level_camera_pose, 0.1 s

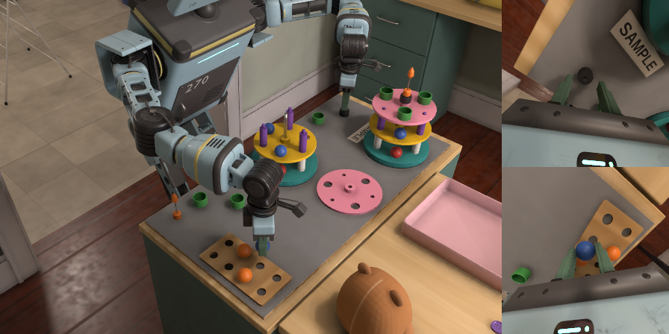R 17 945 829, 0 100 0, 2 0 -100, 35. L 306 963 1468, 0 100 0, -24 0 -97, 46. Base. Camera 1022, -1 65 76, 100 1 0
R504736457500600500502500400035 L577741617500600500476500403046 B500500500

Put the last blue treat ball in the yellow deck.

R507727466500600500502500400032
